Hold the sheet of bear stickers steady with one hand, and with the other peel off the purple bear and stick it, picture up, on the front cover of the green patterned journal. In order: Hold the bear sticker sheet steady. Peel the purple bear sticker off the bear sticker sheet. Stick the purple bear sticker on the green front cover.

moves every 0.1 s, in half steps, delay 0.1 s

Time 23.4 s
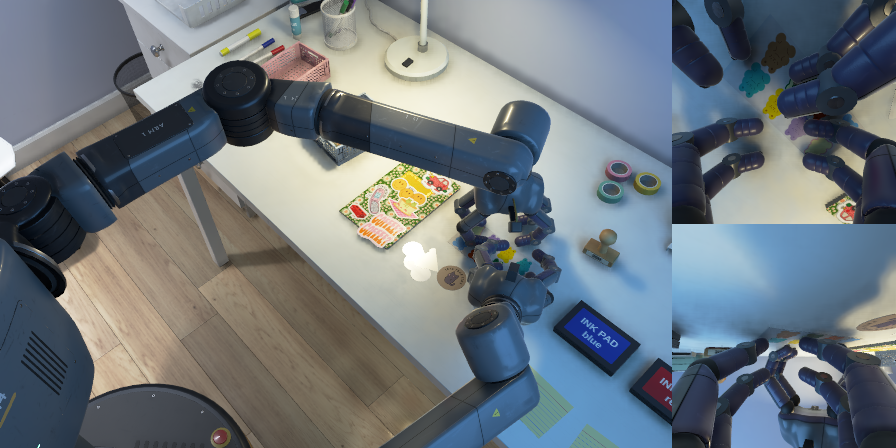C553 R559727396534550580408500540037t522472676i522529676m478528676r478472676e453696279 L557736417503600502400503503043t522530656i522468656m478468656r478532656e449666438

L501506509500464500500
R500526500 L501506509500464500500
L499506508500462500500t500501500
L499506508500464500500t500501500
Ri500506502 L499500506502478501500
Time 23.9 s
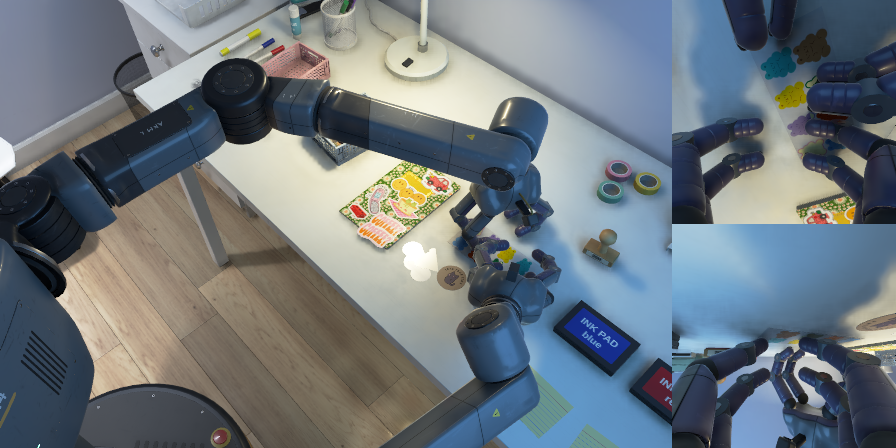C553 R559727396534550580408500540037t522472676i522528676m478528676r478472676e453696279 L556735419502600502405503468045t522532656i522468656m478468656r478532656e449666439

Rt501498500 L501496503502492501500e498488499
L495492496497496501500
L486492492495494502500
Rt501498501 L489498495497494503500
Ri500507502 L498502499
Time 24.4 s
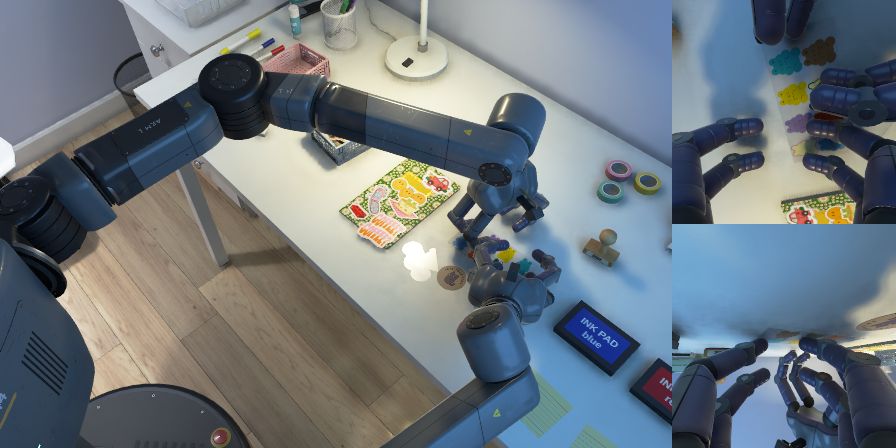C553 R559727396534550580408499539038t522471675i522528675m478528676r478472676e453696279 L554734419501600501410502457046t522533656i522468656m478468656r478532656e447664440

hold
hold
hold
hold
L504506502
L506508502
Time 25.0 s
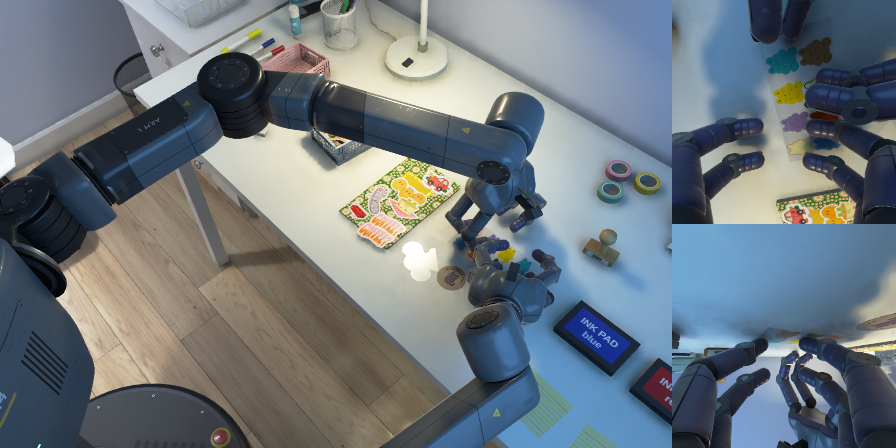C553 R559727396534550580408500540037t522472676i522528676m478528676r478472676e453696279 L553733418500600501410501456046t522533656i522468656m478468656r478532656e447664440

hold
Rt501498501i500507503
hold
L502502501
L503502499500504500500t500501501i500498501m500498501r500502501
Ri500508502 L503504499500512500500
